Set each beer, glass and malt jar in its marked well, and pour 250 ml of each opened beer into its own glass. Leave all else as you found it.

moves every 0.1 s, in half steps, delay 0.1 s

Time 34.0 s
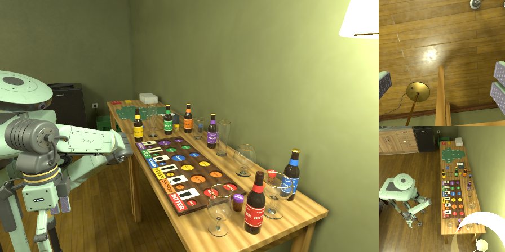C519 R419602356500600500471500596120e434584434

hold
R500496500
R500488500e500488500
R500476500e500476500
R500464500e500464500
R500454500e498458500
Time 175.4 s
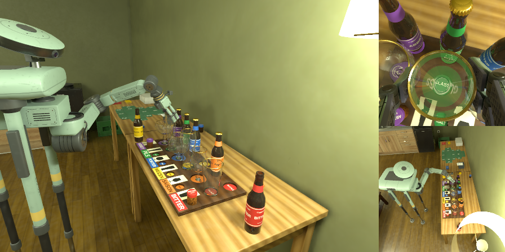C519 R474592565541584536565500424066e366575557

hold
hold
hold
R500502500500500502521
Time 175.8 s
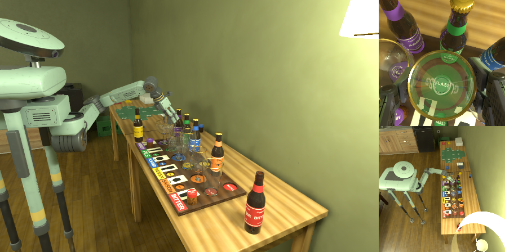C519 R474593565541584536565500424066e365575557

hold
hold
hold
hold
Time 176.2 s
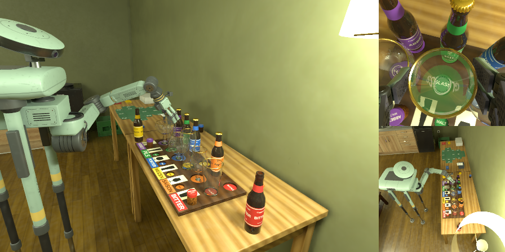C519 R474593565541584536565501424087e366575557

hold
hold
hold
Re508512503
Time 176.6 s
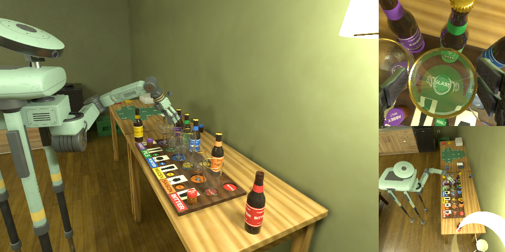C519 R474593565541584536565501424087e366575557

Re514534507
Re520540507
R500498500e522536506
R500480500498500500500e516516503
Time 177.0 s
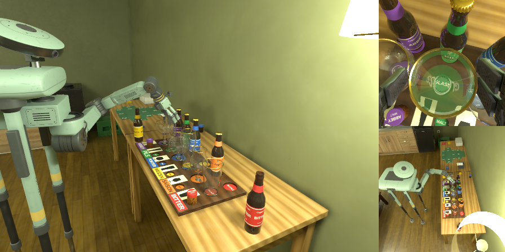C519 R474593565541584536565501424087e369582558

R498460498e514488499
R490438495e502456494
R476434494e479436488
R442454496502498496500e437462490
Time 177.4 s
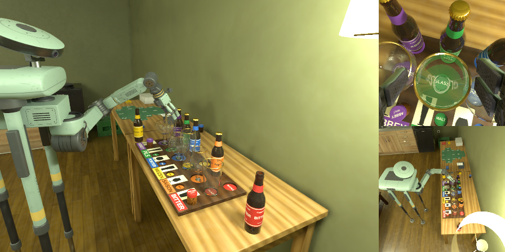C519 R472584564541584535565500424087e369575557

R410484498507498492500
R394500501509500491500
R390502500509500491500
R392500500507500490500
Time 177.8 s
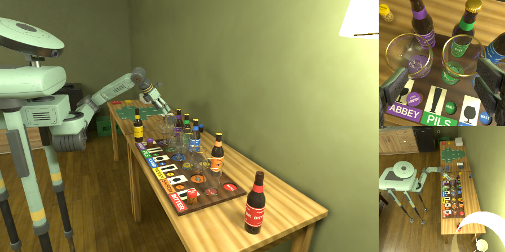C519 R454580564545580539565500424087e348579555

R389500504507500492500
R393500513507500492500
R394504521509500491500
R401514533509500491500
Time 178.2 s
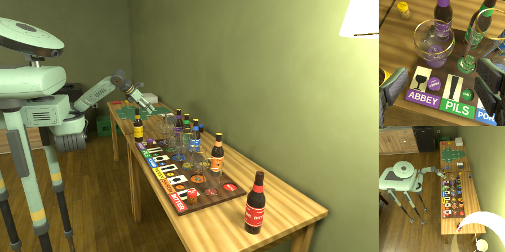C519 R429580566551574544565500424087e327591546

R411526546509500491500
R426544553507500492500
R438558554507500492500e467608452
R448566549507500492500e491618455
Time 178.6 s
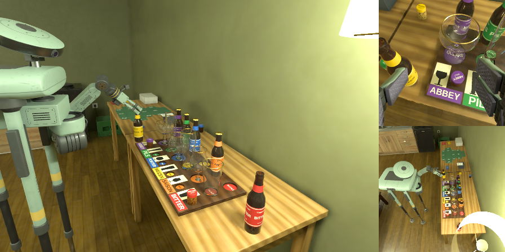C519 R415586575556568547565499424087e316610536

R455568545509498493500e519636459
R461566541509498493500e543632463
R463568540507498492500e551628459
R465566538504500494500e547604457
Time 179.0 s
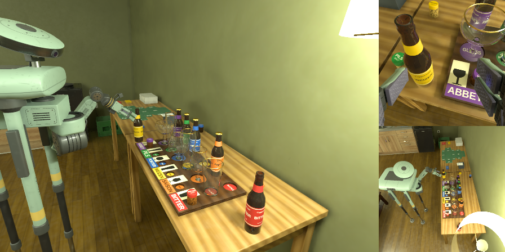C519 R405602585560561551565499424087e322638527

R468558534504500494500e539582457
R474550530504498496500e535566462
R478540525504498496500e524548468
R489524513
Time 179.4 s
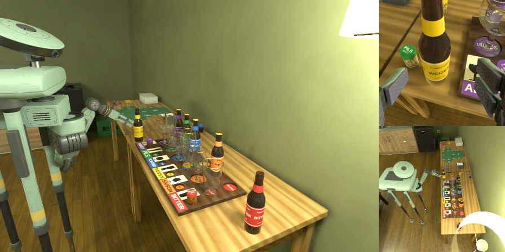C519 R399612591562558553565499424087e329652519

hold
R500500500
hold
R502502502500500500497
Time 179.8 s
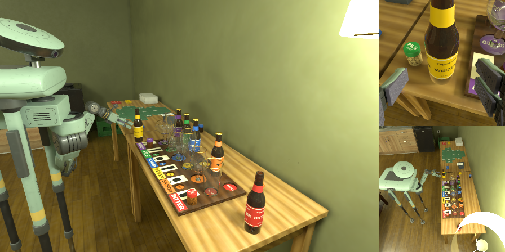C519 R398614592562557553565500424087e329653518

R511510509
R525522520500500502500
R536532531
R540536537
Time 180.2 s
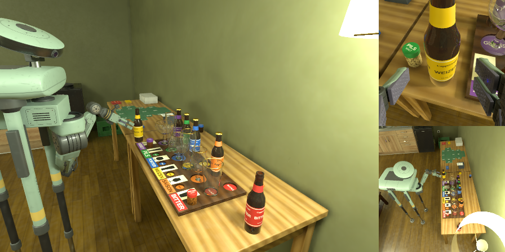C519 R402617595562558553565500424084e332654519

R540530535
R536524531502500500497
R532516528
R528512526
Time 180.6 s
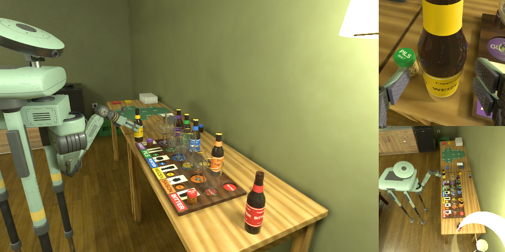C519 R410623602562558554565501424081e336655521

R528510524
R523508520
R515504513
hold
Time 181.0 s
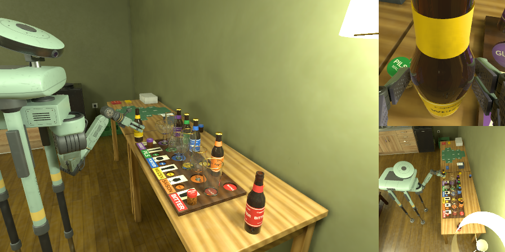C519 R415625606562558553565501424081e338654524

hold
R500500498500500500467
R500500500
hold
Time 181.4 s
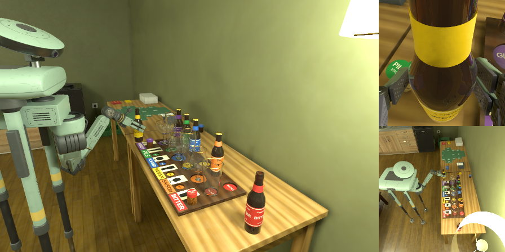C519 R415625606562558554565501424077e338654524

hold
hold
hold
hold
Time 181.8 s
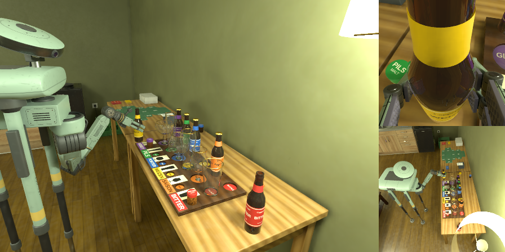C519 R415625607562558554565501424058e338654524

hold
hold
hold
R498494500498500500500
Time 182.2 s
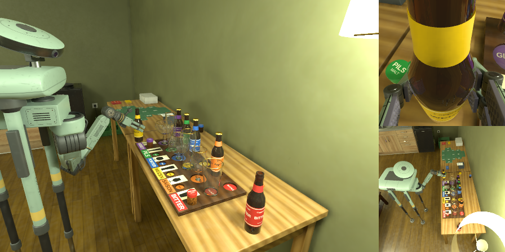C519 R415625607562558554565501424058e338654524

R498486500
R500476500
R500468498
R500464498
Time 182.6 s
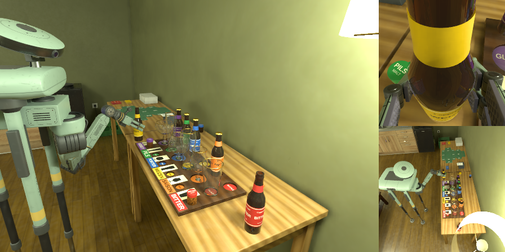C519 R415622607562558553565500424058e337651526

R498468498
R498480500
R500492500
hold
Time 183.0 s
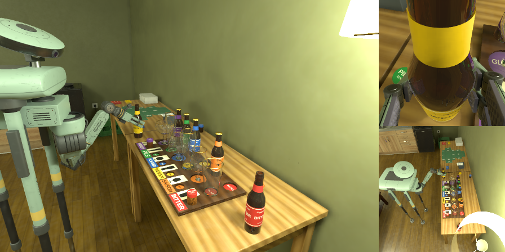C519 R415617607562558553565500424058e337648528

R500498498
hold
hold
R507484484
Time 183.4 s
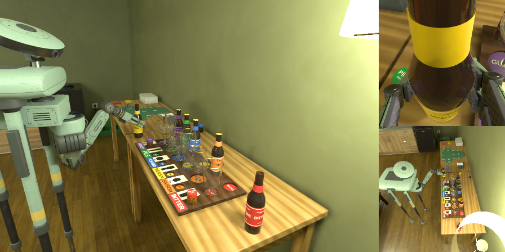C519 R415617607562558553565500424058e337648528

R516466469500502500500
R527448452
R532438442500504500500
R537428434500506500500
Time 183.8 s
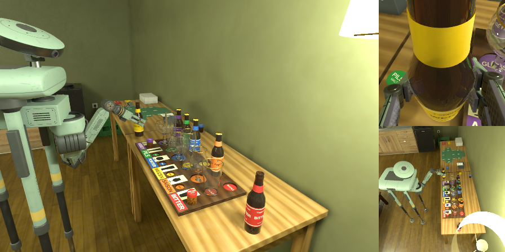C519 R420608598562558552564500423058e337644532

R541422429502506500500
R543422427502506500500
R543424425500506498500
R543426423500506498500
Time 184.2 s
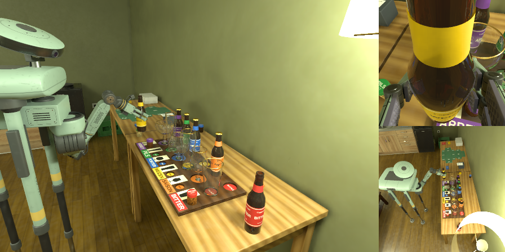C519 R427595585564558550561501421058e340633542

R546428419500506498500e509418543
R548440417500506500500e501410538
R548448415500506500500e510412535
R553462407500506500500e510412531
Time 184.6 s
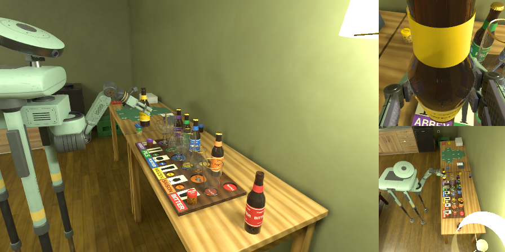C519 R438581566566558547558500419058e342615550

R555476404500506500500e520420527
R555490404500506500500e540436525
R557494402500506498500e542434523
R557498404500506498500e539418517
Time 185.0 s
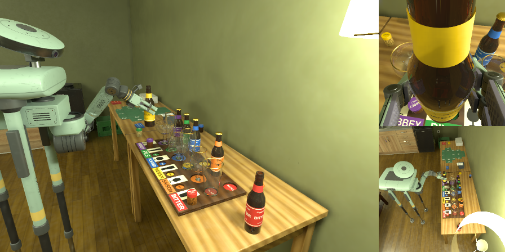C519 R448578548568558545555500417058e349600555

R557498402500506500500
R555500402500506500500
R555504402500506500500e574420509
R555512406500506500500e568410499
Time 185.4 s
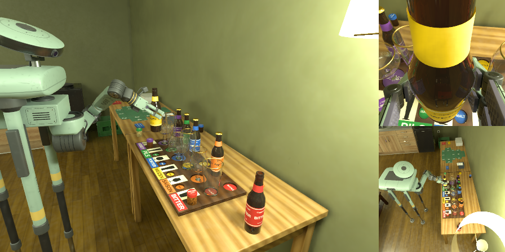C519 R460578528570557543552500415058e362583558

R550518409500506500500e573424495
R550526411500506500500
R548530415500506500500
R546532419500506500500
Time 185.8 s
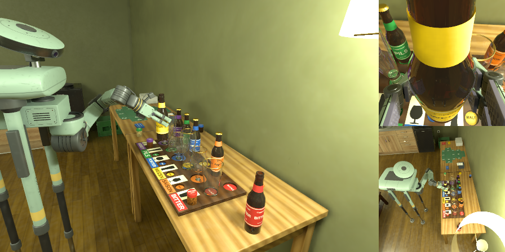C519 R471583509571557541549500413058e380570556

R543532423
R541534427500504500500
R537532432500504500500
R535530436498506500500
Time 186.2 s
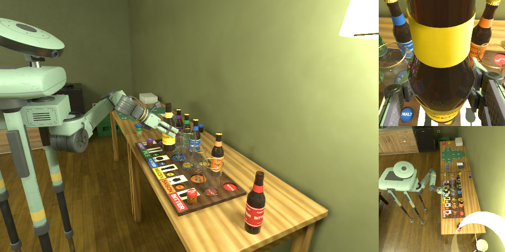C519 R480590494572557539547501412058e399564550

R534528440
R530524448500504500500
R521518459
R510510477500502500500
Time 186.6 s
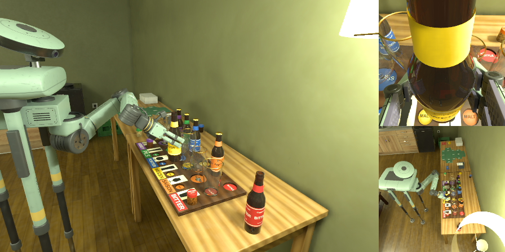C519 R486597482574557537544500410058e412562544

hold
hold
hold
hold
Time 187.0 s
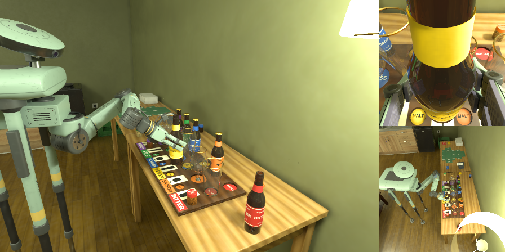C519 R487598480574557536544500410058e413562544

R498500500496502506500
R494502502491506511500
R492500503485510515500
R492500503481512517500
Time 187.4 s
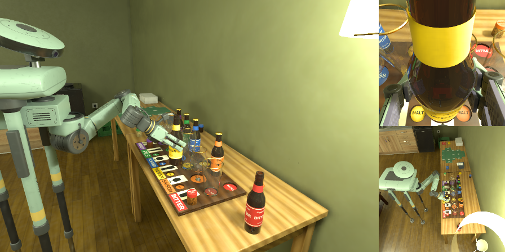C519 R486598480571564530540498409058e411565546

R492500505477512520500
R490500505475514520500
R490500503473516520500
R490500503473516520500
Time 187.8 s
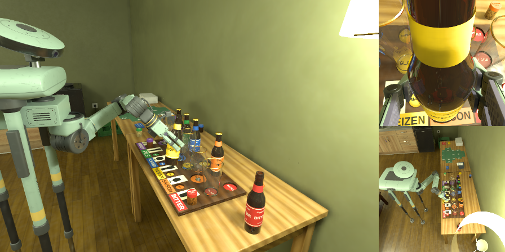C519 R485599481563576513533488406058e404575552

R490500503473516518500
R490500505471516518500
R490498505471518514500
R490498505471518514500
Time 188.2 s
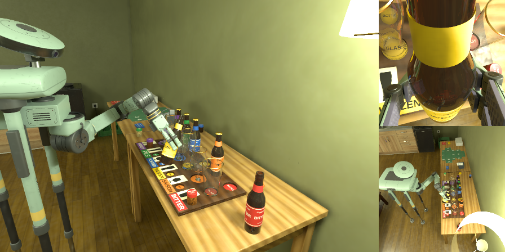C519 R483599482553584490525473407058e400586554

R488498503471518514500
R488498503469518514500
R490498505469516510500
R490498505469516510500
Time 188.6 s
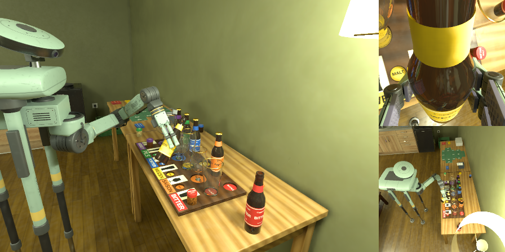C519 R480599483541583462515453413058e397597555

R490498505467516510500
R490498503467518508500
R490498503468516506500
R490496503468514506500
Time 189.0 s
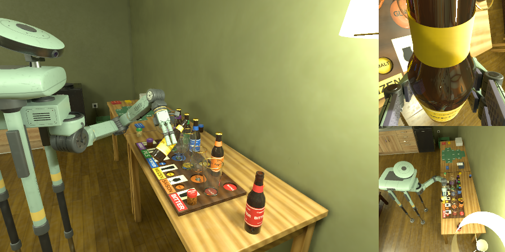C519 R478599484530574440508435424058e396609554

R492496505468512504500
R492498505472512502500
R494498504478510502500
R496498502484506503500
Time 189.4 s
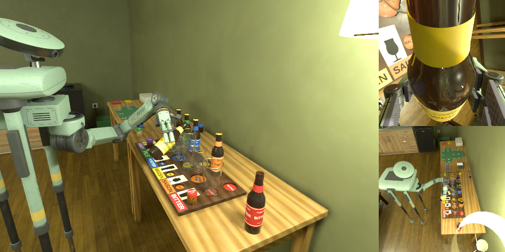C519 R477599485523560424504421439058e395619552

hold
R498498500
hold
hold
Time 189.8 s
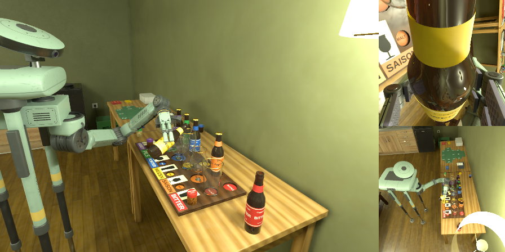C519 R477599485522558422504419441058e395620551

hold
hold
hold
hold
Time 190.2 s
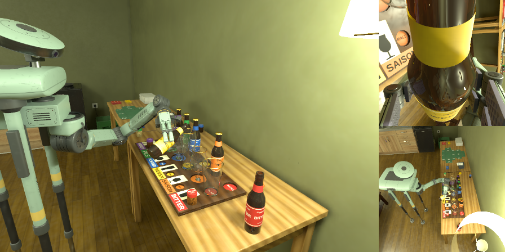C519 R477599485522558422504419441058e395620551

hold
R500492496495494510500
R503488490493486520500
R505482486492482526500
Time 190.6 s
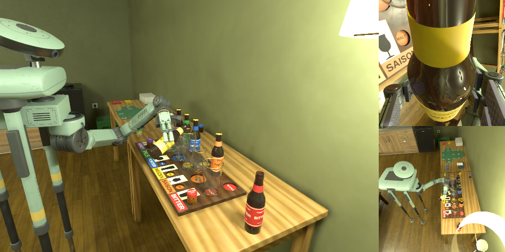C519 R477598484522558421512418444058e395619551

R509478485492480528500
R511474485492478530500
R513474485490478529500
R513474485490478529500
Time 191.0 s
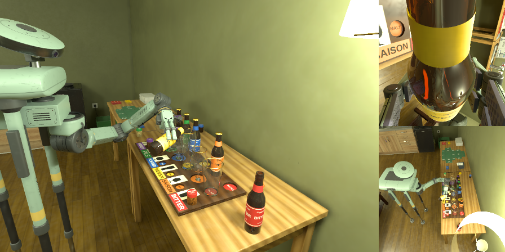C519 R479594481522558421533420450058e397612553

R517476487492478530500e518470501
R517476489492478532500e518468501
R521476491490478529500
R521476491490478529500
